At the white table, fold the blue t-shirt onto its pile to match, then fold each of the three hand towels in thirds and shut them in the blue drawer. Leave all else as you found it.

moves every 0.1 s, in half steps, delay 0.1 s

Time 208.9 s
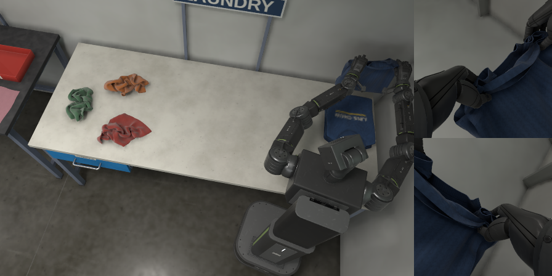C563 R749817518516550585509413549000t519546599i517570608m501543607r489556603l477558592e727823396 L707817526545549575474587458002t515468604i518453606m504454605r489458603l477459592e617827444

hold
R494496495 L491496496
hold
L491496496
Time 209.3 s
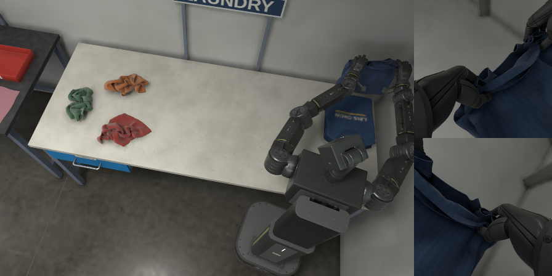C563 R749817518516550585509413549000t519546599i517570608m501543607r489556603l477558592e727823396 L707817526545550575474587458002t515468604i518453606m504454605r489458603l477459592e616827444

hold
hold
hold
hold
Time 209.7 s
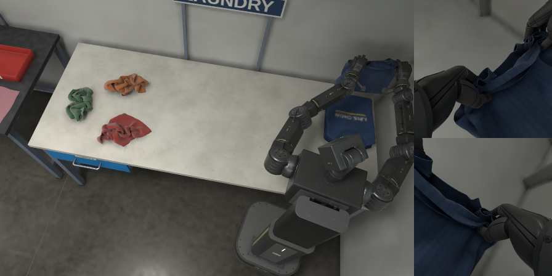C563 R749817518516550585509413549000t519546599i517570608m501543607r489556603l477558592e727823395 L706817526545550575474587458002t515468604i518453606m504454605r489458603l477459592e616827445

hold
hold
hold
R497504500 L497506500
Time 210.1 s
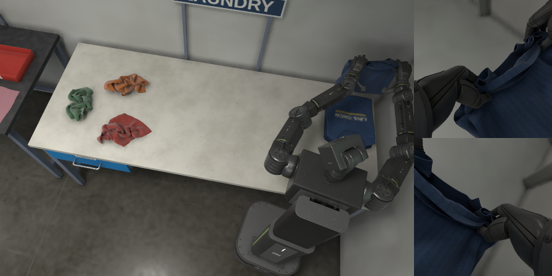C563 R749817518516550585509413549000t519546599i517570608m501543607r489556603l477558592e727823395 L706817526545550575474587458002t515468604i518453606m504454605r489458603l477459592e616827445

R498512503 L498514503499498502500
R498520506 L498520506e515488496
R498522509 L498524509500496500500e518486493
R498522509 L498522509500496500500e519484492
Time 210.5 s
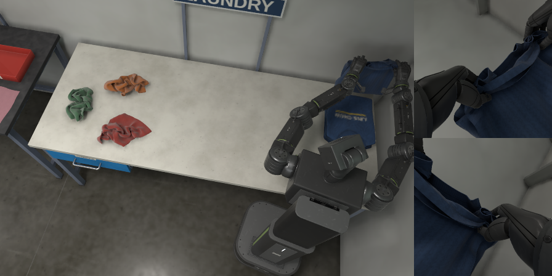C563 R749819519516550585509413549000t519546599i517570608m501543607r489556603l477558592e726824396 L707820527544550575474587457002t515468604i518453606m504454605r489458603l477459592e617827444

R498524509 L497522508498496499500e523484492
R496522505 L496520505498496499500e517488488
R497520500 L494520501e513492492
R495518496 L494518498e509496494
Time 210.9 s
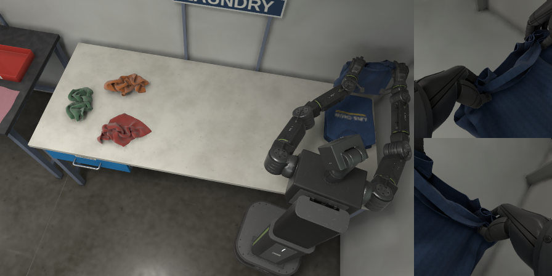C563 R749824520516550585509413549000t519546599i517570608m501543607r489556603l477558592e722826399 L707824528542550575476587456002t515468604i518453606m504454605r489458603l477459592e619825443

R496518495 L492518497e504496498
R495518496 L494518495
R495518496 L494518495
R495516496 L495518496
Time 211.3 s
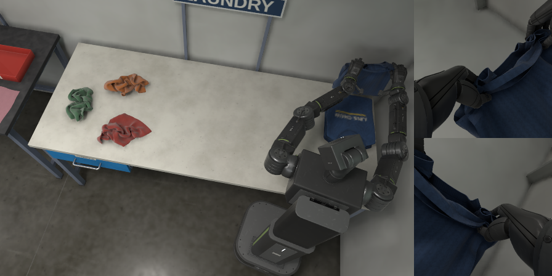C563 R749827521516550585509413549000t519546599i517570608m501543607r489556603l477558592e720828400 L707827529542550576476587456002t515468604i518453606m504454605r489458603l477459592e619825443

R495518494 L494518495
R497518488 L493516490e496502502
R494516481 L492518481e486506509
R494516475 L490516477e479510512
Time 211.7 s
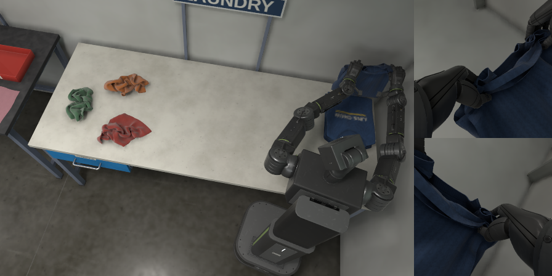C563 R749831520516550585509413549000t519546599i517570608m501543607r489556603l477558592e720832399 L707831528542550576476587456002t515468604i518453606m504454605r489458603l477459592e619826443

R490516473 L490518473e479512512
R490516473 L490518473e480512510
R490516473 L490520473e481512508
R492518474 L489520474
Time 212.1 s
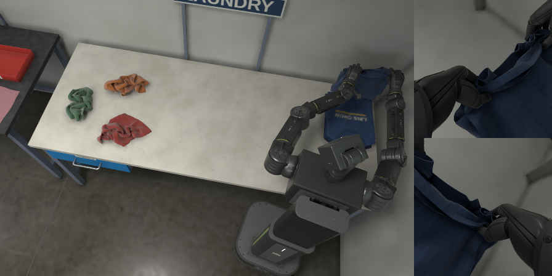C563 R749834516517550585509413549000t519546599i517570608m501543607r489556603l477558592e722836396 L706833525542550576476587456002t515468604i518453606m504454605r489458603l477459592e615828445

R492518474 L489520474
R492518474 L491518476
R492518474 L492518474
R492520467 L490520467
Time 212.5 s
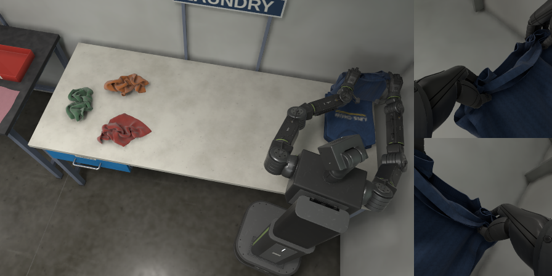C563 R748837513517550585509413549000t519546599i517570608m501543607r489556603l477558592e724840391 L705837521542550576476587456002t515468604i518453606m504454605r489458603l477459592e612830446

R490524460 L487524460
R488526456 L486526455
R487524453 L487528453
R487526453 L487526453
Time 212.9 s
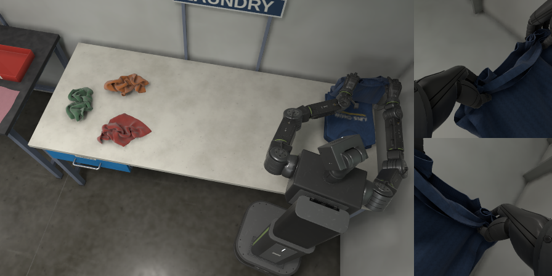C563 R746842506517550585509413549000t519546599i517570608m501543607r489556603l477558592e726847384 L704841514542550576476587456002t515468604i518453606m504454605r489458603l477459592e607836446

R489526452 L487528453
R489526452 L487526453
R489528452 L486528452e482522497
R487526453 L486526452
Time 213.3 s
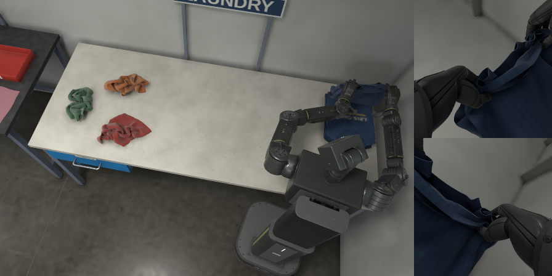C563 R745846499517550585509413549000t519546599i517570608m501543607r489556603l477558592e727851378 L703846508542550576476587456002t515468604i518453606m504454605r489458603l477459592e605839446

R487528453 L487528453
R488528456 L488530456
R488530459 L488530459
R490530463 L489530462
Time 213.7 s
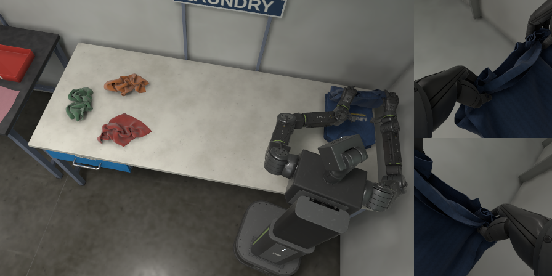C563 R744850492516550585509413549000t519546599i517570608m501543607r489556603l477558592e727857371 L701850500542550576476587456002t515468604i518453606m504454605r489458603l477459592e602843445

R490530463 L490530463
R490532463 L490532463
R490530463 L490532463
R490532463 L489532462e493518492
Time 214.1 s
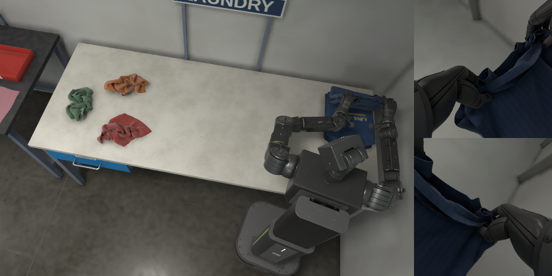C563 R743856486516550585509413549000t519546599i517570608m501543607r489556603l477558592e726861365 L700856495542550576476587456002t515468604i518453606m504454605r489458603l477459592e600847443

R490530463 L489530464e494518491
R490530463 L490530463e494524485
R490530463 L490532463
R489532464 L490532463
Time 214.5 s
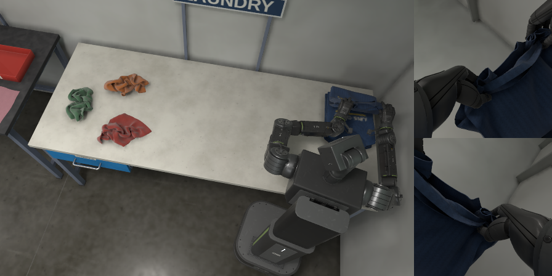C563 R742861481516550585509413549000t519546599i517570608m501543607r489556603l477558592e723866359 L699861489542550576476587456002t515468604i518453606m504454605r489458603l477459592e599851442

R489532464 L490532463
R491534466 L489534464
R491536466 L489536464
R492538467 L491538466499500502500
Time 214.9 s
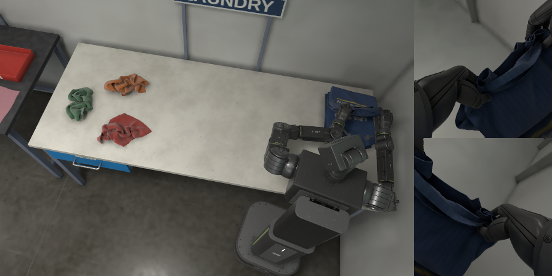C563 R740866475516550585509413549000t519546599i517570608m501543607r489556603l477558592e720870354 L698866483542550576476587456002t515468604i518453606m504454605r489458603l477459592e598855439

R491540466499500502500 L491538466
R492540467 L490540467
R492540467497502500500 L490540467
R491540468 L490540467
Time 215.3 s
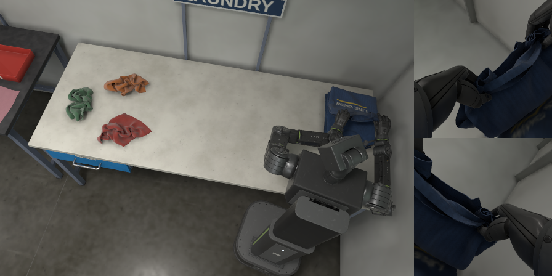C563 R740873470516550585510414549000t519546599i517570608m501543607r489556603l477558592e716873349 L697873478542551576475586456002t515468604i518453606m504454605r489458603l477459592e597859436

R490540467 L490540467
R490540467 L491540468497500500500
R491538468 L491540468e501514486
R493536472497500500500 L492536471
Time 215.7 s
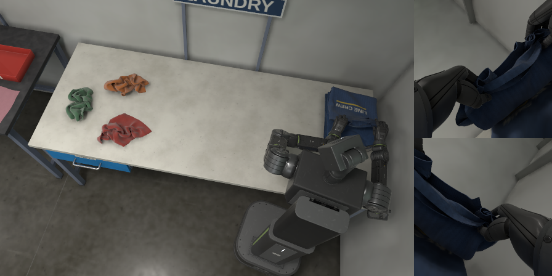C563 R738880465516551584510414550000t519547599i517570608m501543607r489556603l477558592e711877345 L696879473542551575475586455002t515468604i518453606m504454605r489458603l477459592e597862433

R495534476 L492534477
R494530481e476512492 L493530480499500502500
R494530481 L494530481e500518480
R493528482 L494528481e500520477
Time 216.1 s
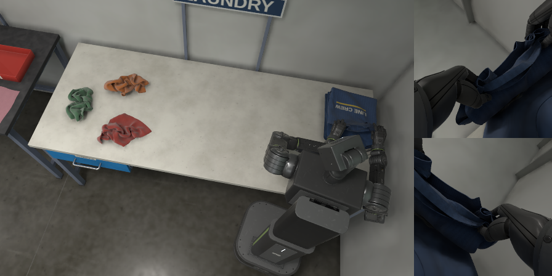C563 R738885461516552584510415551000t519547599i517570608m501543607r489556603l477558592e707879342 L695885469541552575475586455002t515469604i518453606m504454605r489458603l477459592e597864431

R493528482497500500500 L493528482497500500500e499522474
R493528482 L495528484
R495528484 L495528484
R497520488
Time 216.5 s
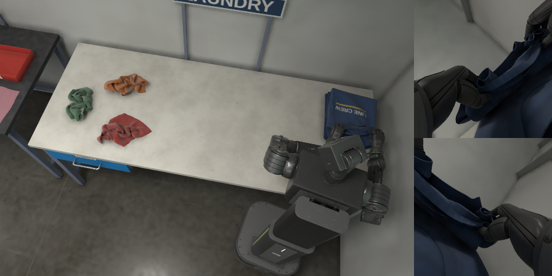C563 R737891458516553583510415552000t519547599i517570608m501543607r489556603l477558592e703881341 L695891466541553574475585454002t515469604i518453606m504454605r489458603l477459592e597868426

R498510493 L496510492
hold
L497500498
hold
hold
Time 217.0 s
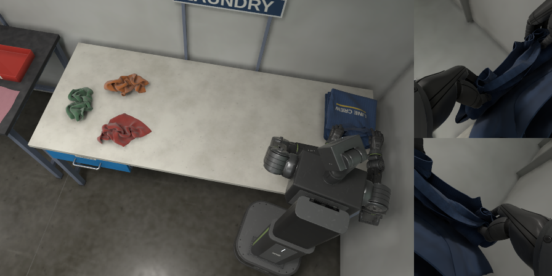C563 R737892458516553583510415552000t519547599i517570608m501543607r489556603l477558592e702881341 L694892466541553574474585454002t515469604i518453606m504454605r489458603l477459592e597868426

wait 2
R499498502 L497498500
L499498502
hold
R498498499
hold
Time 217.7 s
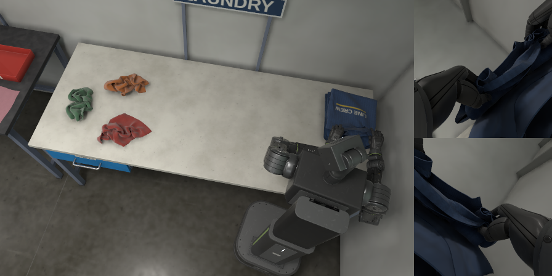C563 R737892458516553583510415552000t519547599i517570608m501543607r489556603l477558592e702881341 L695892466541553574474585454002t515469604i518453606m504454605r489458603l477459592e597868426

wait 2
R496502495503500500500 L498502493
R496506489 L496506489504500498500
R495508486506500499500 L494510485
R496508485506500499500 L494510485505500496500t502472486e499512484
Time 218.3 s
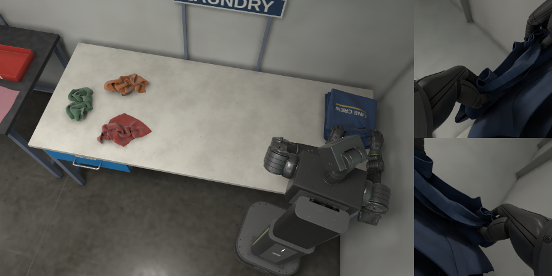C563 R737893457516552584510415551000t519547599i517570608m501543607r489556603l477558592e701881341 L695893465541552575475585455002t515469604i518453606m504454605r489458603l477459592e597868425

L496506489504500498500t501478490i498514494m500506497r500500499l499498500e500510487
R496500495 Lt499491497i499505497m499501499r500495499l499496500
R497496498503502500500 L497496498t498503500i500496499m499495500r500492499l499486501
R498494499i500496499 L497494500501500498500t498502500i501498499m500498500r501493499l500492500
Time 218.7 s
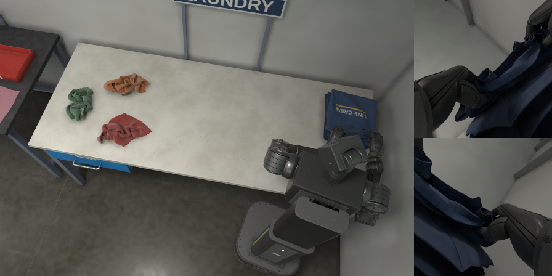C563 R737894456516550585509413549000t519547599i517570608m501543607r489556603l477558592e698882341 L694894464542550576476587456004t514469604i517452606m503452605r489455603l476456592e597870423

R498494499503500500500t496503498i500494499m503492495 Lt498508501i501493500m500493500r501492499l500492500
R497494500t494487504i500491499m502504498r500501500l500501500 L497494500t498505501i500496500m500496500r501496500l501497499
R499494502t493475505i501490498m501512498r500502500l500503500 L497494500501500498500t499510500i500492500m500493500r500492500l500493500
R499494502501500498500t493475506i501490498m501511498r500501500l500501500 L497494500t500502500i500499500m500499500r500498500l500497500
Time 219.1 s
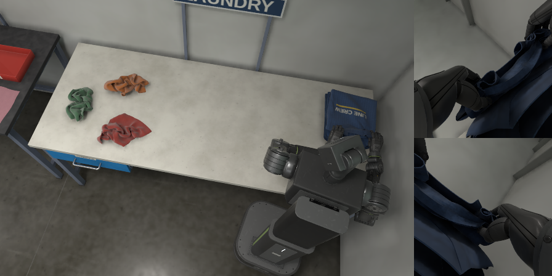C563 R737893456516549586510413548001t519542600i517564607m502547606r489557603l477558592e698883341 L694893464542549576476587457018t512476605i518446605m503445605r490447602l477446592e597870424

Rt494474503i500499499m502515499r500504500l500505500 L497494500503500500500t500505500i500495500m500495500r500494500l500493500
R497494500t498491501i500498500m501505500r500499500l500499500 L497494500t500501500i500499500m500498500r500498500l500496500
R497494500503500500500t500495500i500504500m500506500r500504500l500504500 L497494500503500500500t500506500i500493500m500493500r500492500l500492500
R497492500t500501500m500501500 L497494500t500501500i500499500m500499500r500498500l500499500
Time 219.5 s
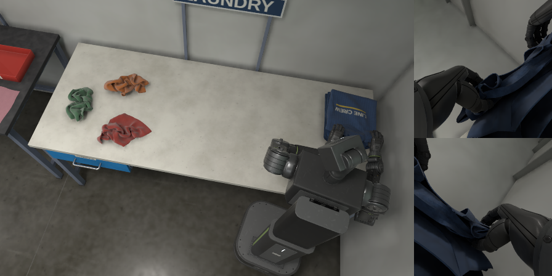C563 R737893456517548586509413548031t512516605i518558606m504560605r489559603l477561592e698883341 L694893464542549577476587458027t512481605i518441605m503441605r490441602l477439592e597870424

Rt500495500i500509500m500507500r500509500l500508500 L500494500501500498500t500505500i500494500m500495500r500494500l500495500
R498494499t500499500i500503500m500501500r500502499l500502500 L500494500501500498500t500501500i500499500m500499500r500499500l500499500
R498494499t500494500i500506500m500506500r500506499l500506500 L500494500t500506500i500494500m500494500r500494500l500493500
R497494500501500498500t500499500i500501500m500501500r500501500l500502500 L497494500501500498500t500501500i500499500m500499500r500499500l500499500
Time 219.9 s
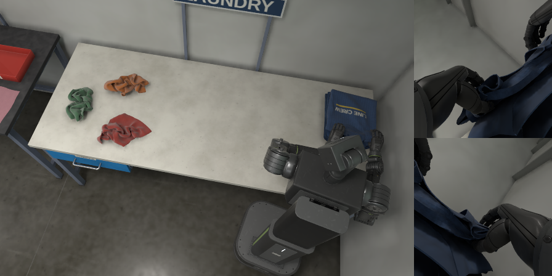C563 R737892456517548586509412547038t512514605i518565606m504565605r489565602l477566592e697883342 L694892465543548577477588458035t512485605i518436605m503437605r490436602l476435592e597870424

R499492502t500493500i500506500m500507500r500507500l500507500 L497492500t500506500i500494500m500494500r500494500l501495500
R498492503t500498500i500502500m500502500r500502500l500501500 L496492502t500501500i500499500m500499500r500499500l500499500
R499492502t500494500i500506500m500506500r500506500l501503500 L498492503t500506500i500494500m500494500r500494500l500494499
R499492502t500498500i500502500m500502500r500502500 L499492502t500502500i500498500m500498500r500499500l500498499
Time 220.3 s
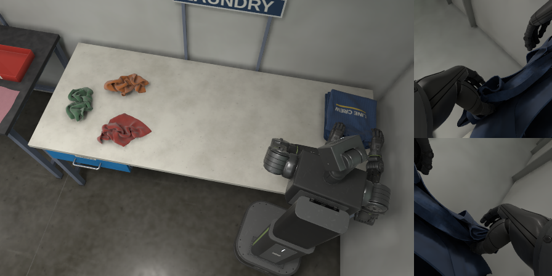C563 R737891457517547587509412546048t512509605i518569606m503570605r489570602l476572592e698883342 L694891465543547577477588459044t512489605i518432605m503432606r490431602l477430592e597869424

R499492502t500495500i500505500m500505500r500505500l501504499 L499492502t500507500i500493500m500493500r500494500l501496500
R497492500l500504499 Lr500495500
R494494491m500503500 L493496490
R491496478 L487498480l500498499e487512488
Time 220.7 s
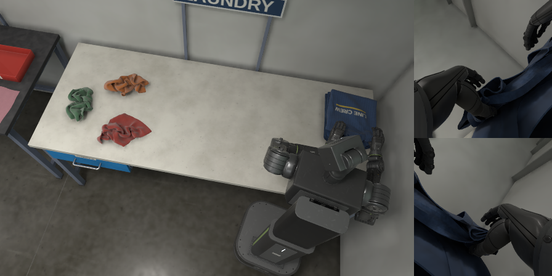C563 R737890457517547587509412546058t512504605i518575606m503575605r489575602l477576591e698882342 L694890465543547577477588459058t512496605i518425606m503425606r490425602l477425592e597869425

R490498470 L484498471e483518480
R489498464 L482498467e481522476
R489500464 L482500467t500501500l499497499e481522476
R491500466 L482500467e481520476
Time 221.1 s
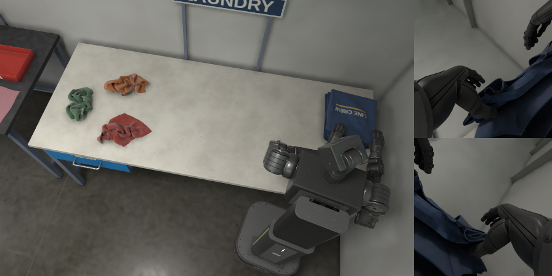C563 R736890453517547587509412546059t512503605i518575606m503575605r489576602l477577591e697882338 L692890461543547577477588459059t512496605i518425606m503425606r490424602l478426592e595871422

R490500467 L482502467e482520474
R488500466 L482500467t500501499e482520474
R488500466t501499500 L482500467e483520472
R489500464 L482500467t500502499e483518472
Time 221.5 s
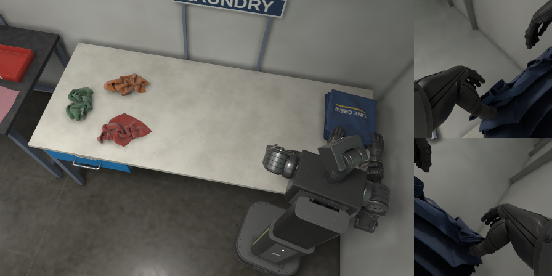C563 R735890447517547587509412546059t512504605i518575606m503576605r489576602l477577591e696883333 L690890456543547577477588459058t512496605i518425606m503425606r490424602l477424591e592875418

R489500464 L482500467e482518471
R489500464 L482502467e483516472
R488502466 L482502467e484514475
R488500466 L482500467
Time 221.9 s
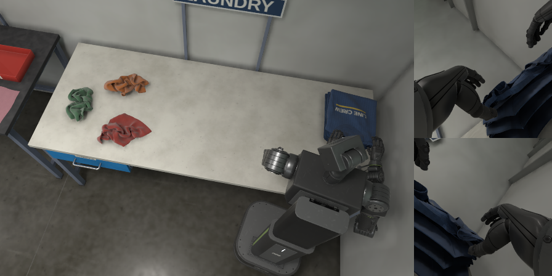C563 R733891442517547586509412546060t513503605i518575606m503576605r489576602l477577591e694882328 L688890451543547577477588459060t512497604i518425606m503425606r490424602l477424591e589878414

R489500464 L482500467t500500501
R490496467500500500500t500501500i500499500m500499500r500499500l500499500 L481496468t500498501i500501500m500501500r500501500l499500500e484512475
R489478474490500503500t500503500 L484478475492500504500l499500500
R489454484479500504500t500512500i500495500m500496500r500497500l500498500 L485456484482500511500i500502500m500503500r500503500l500501500
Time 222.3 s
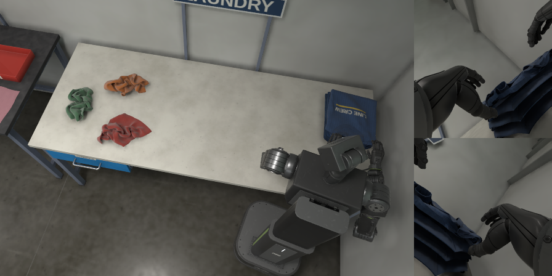C563 R732891437517547586509412547059t513503605i518575606m503575605r489575602l477575592e692882323 L685890445543547577477588459059t512497605i518425606m503425606r490425602l477425592e586880410

R487436490471500506500t500502500i500498500m500497500 L487438488474500515500t500498500i500501500m500501500
R486428492468500506500t500505500i500497500m500497500r500497500l499500499 L489430492471500516500t501490500i500505500m500503500r500503500l500501500
R483428492467500508500t500498500i500499500l499502499 L488428493470500517500t500498500i500503500
R483432492467500508500t500506499i500497500m500498500l499502499 L488430493471500516500i499500500m500501500
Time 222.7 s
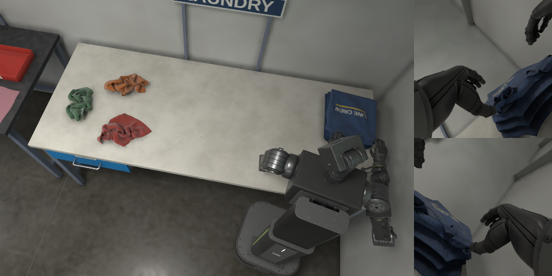C563 R730880435515562577512422561049t513510605i518571606m503571605r489572602l478570593e714868313 L683881443538563568470578445049t513490605i518429606m503428606r490428602l478430593e584881408

R485452494474500505500t500498500i500500499m500499500 L489448494479500512500t500491499i500506500m500504499e513502492
Lt500500499i500501500m500501500l499496499e510502493
Ri500501500 Lt500494500i500504500m500502500l499497499
Lt500505500i500497500m500499500
